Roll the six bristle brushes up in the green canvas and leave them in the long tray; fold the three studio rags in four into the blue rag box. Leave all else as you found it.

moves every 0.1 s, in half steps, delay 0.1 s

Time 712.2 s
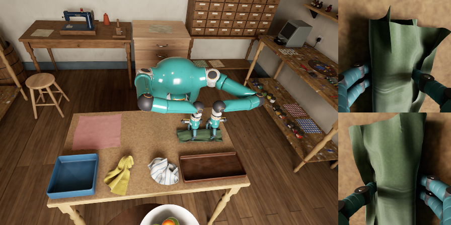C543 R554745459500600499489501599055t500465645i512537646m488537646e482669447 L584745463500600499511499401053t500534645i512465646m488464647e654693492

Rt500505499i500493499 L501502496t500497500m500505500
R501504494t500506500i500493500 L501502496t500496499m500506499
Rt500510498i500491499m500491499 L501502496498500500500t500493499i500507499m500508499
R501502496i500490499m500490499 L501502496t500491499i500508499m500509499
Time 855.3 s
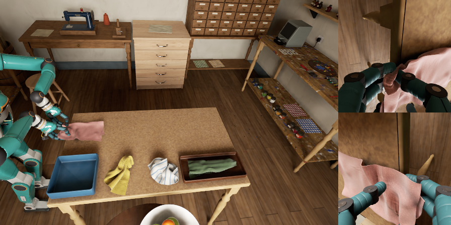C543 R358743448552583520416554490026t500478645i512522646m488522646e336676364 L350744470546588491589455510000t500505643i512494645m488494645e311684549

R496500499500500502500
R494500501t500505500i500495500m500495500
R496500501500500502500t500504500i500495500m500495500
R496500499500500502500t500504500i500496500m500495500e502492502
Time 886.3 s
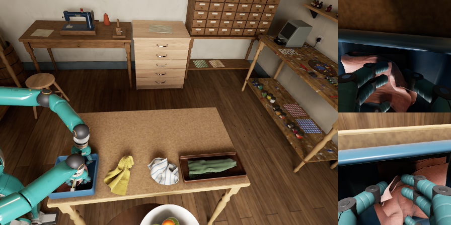C543 R402740371481598512402483489020t500481646i512518646m488517646e370669304 L398739395484597484598518511020t500519646i512482647m488482647e352675454

R506500501503500480500t500499500 L508498503503500480500i500499500
R506500501503500480500 L506498503502500482500
R502500500502500488500 L504500501502500488500
hold
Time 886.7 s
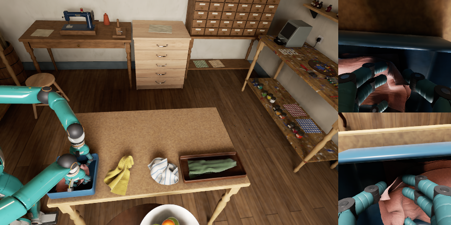C543 R404740371497599513401498489023t500479646i512520646m488519646e370667299 L400738395498599486599504511023t500521646i512480647m488480647e350674459

R500500500
hold
R502500500500500498500t500499500i500501500m500501500 Lt500501500i500499500m500499500
R504500501501500492500 L502500500501500492500
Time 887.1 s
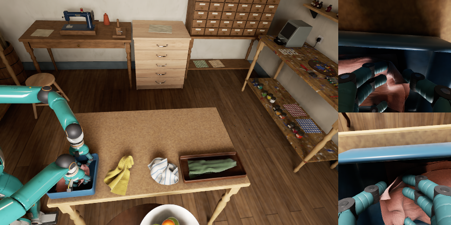C543 R404740371498599514401500489023t500479646i512520646m488519646e370667299 L400739395500599486599502511023t500521646i512480647m488480647e350674460

R504500499502500484500 L506500501502500486500
R506500499503500480500 L508500503502500484500
R508502499503500480500 L510500501502500482500
R510502499503500480500 L510500501502500482500
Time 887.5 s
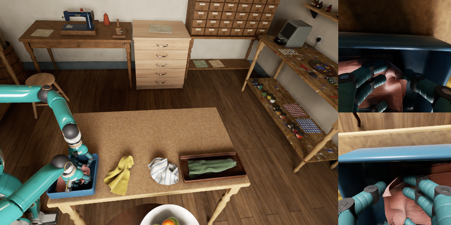C543 R406740371510598515401511489025t500479646i512521646m488520647e369666296 L401739396509599487599492511025t500522646i512480647m488479647e350674462

R510502499503500480500 L510500503502500484500
R510500499503500480500 L512500504502500484500
R510500499502500482500i500499500 L512500502502500484500
R510500499502500486500 L510500501502500488500
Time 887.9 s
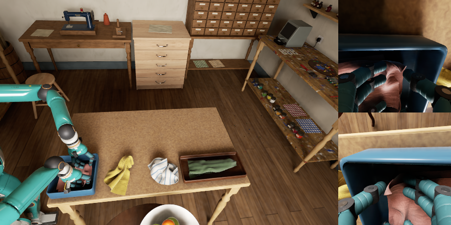C543 R408740371524596517404526489025t500478646i512521646m488520647e369666293 L404739396522597488597480511025t500522646i512480647m488479647e349674464

R508500499501500492500t500501500i500499500 L508498501501500492500
R506496501501500496500m500499500 L506494501501500494500
R504488501 L504490501501500494500t500499500i500501500m500501500
R504478501i500499500 L504482501
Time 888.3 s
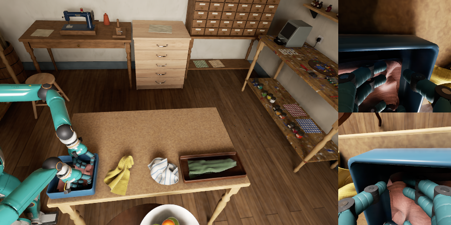C543 R410740371529594517406531489024t500479646i512520646m488520646e368666292 L406738396527596489596474511025t500522646i512480647m488479647e348674465

R502472500t500501500i500500501 L504474501500500498500
R502470500t500504498i500497499m500497499 L502472500t500499500i500501500m500501500
R500468500t500499500i500501500m500501500 L500472500t500501500i500499500m500500499
R496464501t500499500i500501500m500501500 L498468500i500499500m500499500
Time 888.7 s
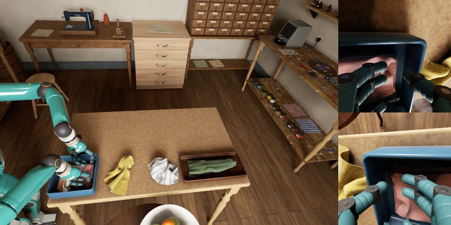C543 R411734371529594517406531489021t500481645i512519646m488518646e369663292 L406733396529595489595472511023t500520646i512481647m488480647e348671465

R492464501500500502500t500497501m500503501 L494466499
R486462498499500506500e501472496 L486464498500500502500t500501500i500499500
R482458498499500506500t500497500i500502500m500502500e501468496 L482462498499500504500t500502500i500498500m500498500
R480458499499500506500t500498500 L482460498499500504500
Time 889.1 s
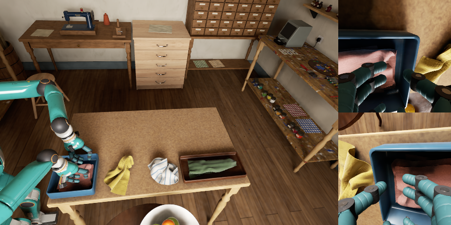C543 R408724371527595517405529489025t500479646i512520647m488521647e369657290 L404724396528595489596473511026t500522646i512479647m488479647e349667467

R480464499499500508500t500497500i500503500m500502500 L482464498499500504500t500502500i500498500m500498500
R482470498i500502500 L484470498m500498500
R486476498499500504500t500499500 L486478498500500502500
L492488499
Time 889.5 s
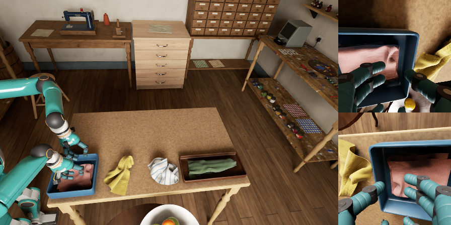C543 R404717371523596517404525489030t500476646i512523647m488522647e368653290 L400717396526596489596475511030t500524646i512477647m488477647e348663468

R498496500500500502500 L498496500500500502500
hold
hold
R498510502497500506500i500499500m500499500 L498510500501500506500t500499500i500501500
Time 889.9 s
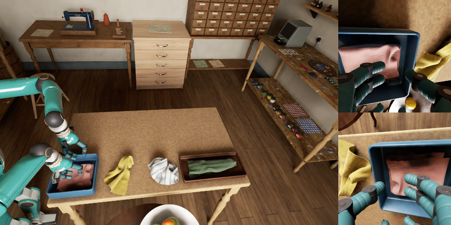C543 R404717371522596517404524489030t500476645i512523647m488523647e368653290 L400717396525596489596476511030t500524646i512477647m488477647e349663468

R494520501497500510500t500504499i500496499m500496499 L496520499501500510500t500495499i500504499m500503499
R492530501494500515500t500503500i500496500m500496500 L494530501502500516500t500496500i500504500m500503500
R490532499494500517500t500505499i500496499m500496499 L492534501502500518500t500495499i500504499m500504499
R490536499493500519500t500511497i500492498m500492498 L492536499502500518500t500490497i500509498m500509498
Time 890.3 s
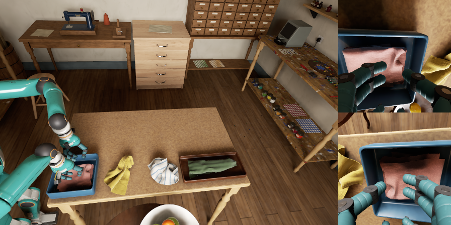C543 R402722371514598513402515488024t500479645i512520646m488520646e369655292 L399721396516598490598485511024t500520645i512480647m488479646e349665466

R488538500493500519500t500504500i500496500m500496500 L492538499501500520500t500496500i500505500m500504500
R488538498492502517500t500502501i500497501m500497501 L492538499503500521500m500503501
R490538499492502515500t500500501i500500501m500500501 L492536499504500517500t500499502i500502501m500502501
R492534501494500511500t500509497i500494498m500493498 L494534499502500512500m500503501
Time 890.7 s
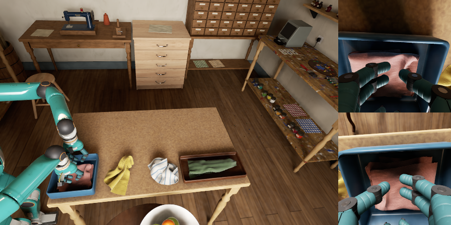C543 R399730370500600508401501489015t500484645i512516646m488515646e370659296 L397730396502600492599499511014t500516645i512486646m488484646e351668462

R494530501497500508500t500501500i500499500m500499500 L494532501501500508500t500496499i500503499m500503499
R496528499500500502500t500507498i500493498m500493498 L496526501t500491496i500508497m500507497
R496526499500500498500t500498502i500500501m500500501 L496524499t500498500i500501500m500501500
R496524499501500494500t500500501m500499500 L498522498500500498500t500497499i500502500m500502500
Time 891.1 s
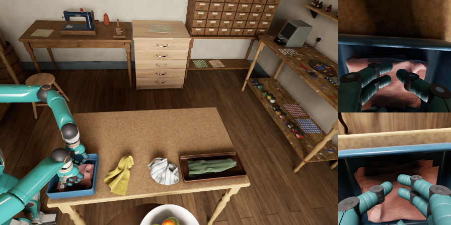C543 R398736370496600507401497489005t500489644i512512645m488511645e370663299 L396736396497600493599504511003t500510644i512490645m488489645e351672459

R496524499501500492500t500504499i500497499m500497499 L498522500501500496500t500503502i500497502m500497502
R498522498501500490500t500500501i500500501m500500501 L498520500501500496500t500503501m500500501
R498518498501500490500t500498501i500501501m500502501 L498518500501500496500m500499501
R498514500501500492500i500501501m500502501 L498514500m500501500
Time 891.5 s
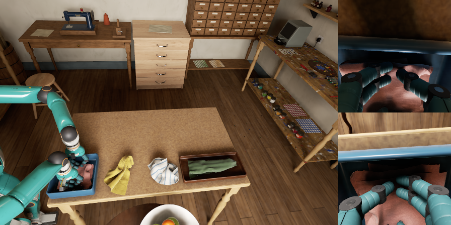C543 R397741370502600507401503489003t500490644i512511646m488510646e370665298 L395740396499600493599502511006t500511645i512489647m488488647e350674459

R498512500 L498510500500498498500
R498506502500500498500 L500508502
R500504500 L500506502500500500500t500501501
Ri500501501
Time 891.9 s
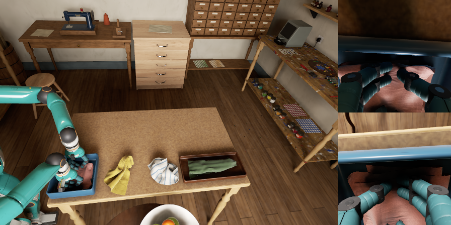C543 R397743370505600507401506489007t500487645i512510646m488511646e370666297 L395742396501600493599500512007t500512645i512488647m488488647e350675460

Ri500502501
hold
Lt500502501
hold
R500502500i500503502 L500500500
R498502500 L498502500t500502501
R496502497 L496504499
R494504497 L494504499
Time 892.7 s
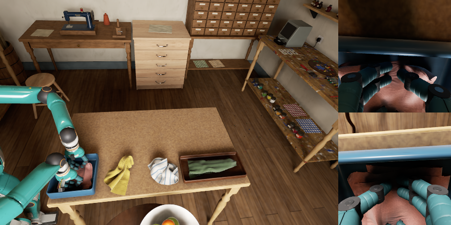C543 R397743370505600507401506489007t500487645i512510646m488511646e370666297 L394742396501600493599500511007t500512646i512489647m488488647e350675460

R492504497i500504502 L490504499
R490502497 L488504498t500502500
R488502496i500505502 L486504498t500501500
R488504498i500505502 L486504498
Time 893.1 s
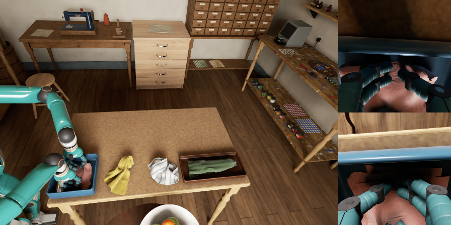C543 R395743370505600508401506489006t500487645i512510646m488511646e369666296 L393742396501600493599500511008t500514646i512489647m488488647e350675461

R488504498i500506502 L486504498
R488504496 L486504498
R488504496 L486504498
R488504496i500507502 L486504500t500499500
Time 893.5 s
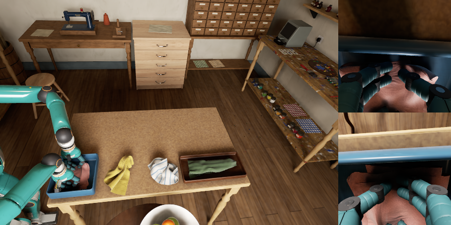C543 R393743370505600508401506489007t500487645i512510646m488511646e369666295 L390742395501600493599500511008t500514646i512489647m488488647e349675462

R488504496 L486504500
R490504497 L486504498
R488502496 L486504498
R488504498i500507502 L486504498
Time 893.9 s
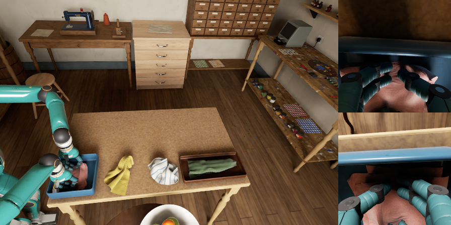C543 R391743369505600508401506489007t500487645i512511646m488511646e369666294 L388742395501600493599500511008t500513646i512489647m488488647e348676463

R488504498i500507502 L486504498
R488504498i500506503 L486504498t500499500i500499500
R490504497i500506503 L488504500
hold
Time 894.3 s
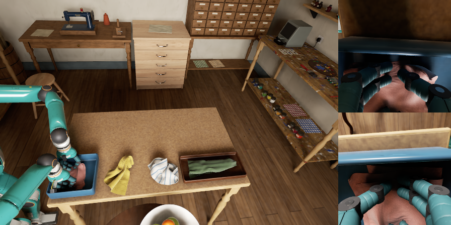C543 R389743369505600508401506489007t500487645i512512646m488511646e369666294 L385742395501600493599500511007t500513646i512489646m488488647e348676464

hold
hold
R502504500 L502502500
R504504501 L504504501
R506504501 L506504501
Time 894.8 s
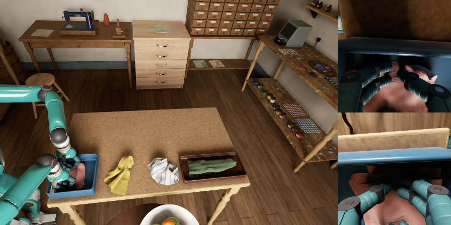C543 R389742369505600508401506489008t500487645i512512647m488511646e369666294 L385742395501600493599500511007t500512645i512488646m488488647e348676464

R508504501 L510502501
R510506501i500504502 L512502502
R510506501i500502501 L510502501t500502501i500501500
R510506501 L510502501
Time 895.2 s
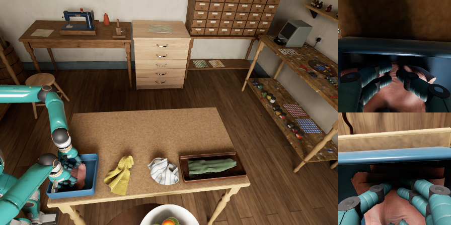C543 R390742369505600507401506489009t500487645i512516648m488511646e369666294 L387742395501600493599500511006t500511645i512488647m488488647e348676463

R508506499t500499500m500502500 L508502501t500504501i500499500m500499500
R508502499500500502500 L506498501500500502500t500505501i500499500
R506496499499500508500t500498500i500501500m500503500 L506492499499500504500t500506501i500498500m500497500
R506488499498500512500 L506484499499500508500t500506501m500498500
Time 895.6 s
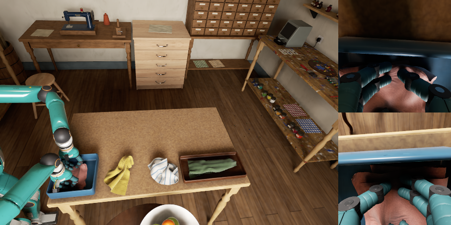C543 R392742369502600507401503489011t500486645i512516648m488513646e369666295 L388742395499600493599502511010t500514646i512487647m488487647e349675462

R506480501498500516500t500497500i500502499m500503500 L504478499499500510500t500506500i500497500m500497500
R506476501498500516500i500500499 L502476498499500510500t500502500i500498500
R504480501498500514500t500496500i500501499m500504500 L502480498499500510500t500501499i500496500m500496500
R506484501501500510500 L506486497499500508500
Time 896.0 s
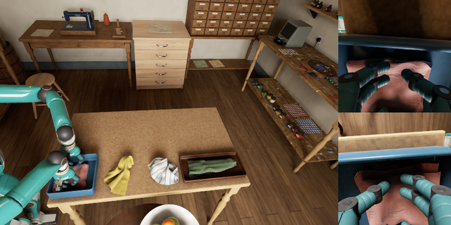C543 R393738369492600506401493489016t500484645i512517647m488515646e370665297 L389737395493599492599508511017t500519646i512485647m488485647e350674461

R508488501501500508500t500496500i500503499m500504500 L508490497499502506500t500502500i500495500m500495500
R508490501499500506500t500497500i500503500m500503500 L508490497499500504500
R510492503499500506500t500496500i500504500m500504500 L510492499499500504500t500504500i500496500m500496500
R514492502499500506500t500496500i500504500m500504500 L512492500499500506500t500504500i500497500m500497500
